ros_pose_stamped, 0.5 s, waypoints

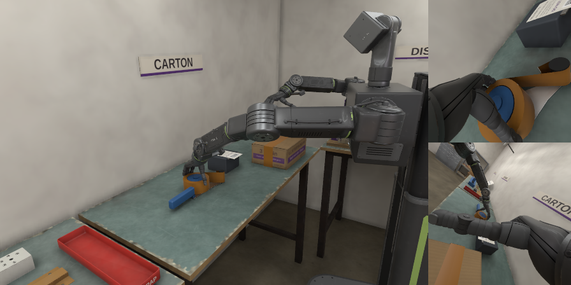R 438 -314 250, 22 26 -94, 61 72 34, 58, tips 96 -9 46, 18 61 105, 3 61 105, -10 61 102, -28 68 92. L 679 84 45, 0 0 -100, -83 56 -1, 81, tips 14 19 99, 18 -97 100, 4 -96 102, -10 -94 100, -24 -87 86. Base. Camera 232 1028 531, 34 -89 -30, -94 -35 -4
right_pose: {position: {x: 0.4380, y: -0.3137, z: 0.2502}, orientation: {x: 0.340, y: 0.924, z: 0.164, w: 0.060}}
right_gripper: {position: 0.0578}
right_thumb: {thumb_x: 0.0962, thumb_y: -0.0093, thumb_z: 0.0464}
right_index: {index_x: 0.0177, index_y: 0.0611, index_z: 0.1052}
right_middle: {middle_x: 0.0034, middle_y: 0.0611, middle_z: 0.1052}
right_ring: {ring_x: -0.0105, ring_y: 0.0614, ring_z: 0.1022}
right_little: {little_x: -0.0278, little_y: 0.0682, little_z: 0.0920}
left_pose: {position: {x: 0.6791, y: 0.0845, z: 0.0448}, orientation: {x: -0.467, y: 0.884, z: -0.003, w: 0.001}}
left_gripper: {position: 0.0806}
left_thumb: {thumb_x: 0.0141, thumb_y: 0.0187, thumb_z: 0.0991}
left_index: {index_x: 0.0182, index_y: -0.0968, index_z: 0.1001}
left_middle: {middle_x: 0.0038, middle_y: -0.0963, middle_z: 0.1020}
left_ring: {ring_x: -0.0104, ring_y: -0.0935, ring_z: 0.1004}
left_little: {little_x: -0.0240, little_y: -0.0870, little_z: 0.0863}
base: {forward: 0.0000, left: 0.0000, turn_left: 0.000}

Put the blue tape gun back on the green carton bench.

right_pose: {position: {x: 0.4385, y: -0.3133, z: 0.2500}, orientation: {x: 0.340, y: 0.924, z: 0.164, w: 0.060}}
right_thumb: {thumb_x: 0.0968, thumb_y: -0.0088, thumb_z: 0.0462}
right_index: {index_x: 0.0177, index_y: 0.0612, index_z: 0.1052}
right_middle: {middle_x: 0.0034, middle_y: 0.0609, middle_z: 0.1051}
right_ring: {ring_x: -0.0100, ring_y: 0.0614, ring_z: 0.1020}
right_little: {little_x: -0.0282, little_y: 0.0676, little_z: 0.0922}
left_pose: {position: {x: 0.6918, y: 0.1017, z: 0.0422}, orientation: {x: -0.550, y: 0.835, z: 0.001, w: 0.003}}
left_thumb: {thumb_x: 0.0121, thumb_y: -0.0134, thumb_z: 0.1052}
left_index: {index_x: 0.0173, index_y: -0.0737, index_z: 0.1061}
left_middle: {middle_x: 0.0038, middle_y: -0.0833, middle_z: 0.1040}
left_ring: {ring_x: -0.0095, ring_y: -0.0857, ring_z: 0.1024}
left_little: {little_x: -0.0240, little_y: -0.0871, little_z: 0.0865}
base: {forward: -0.0001, left: 0.0000, turn_left: 0.000}
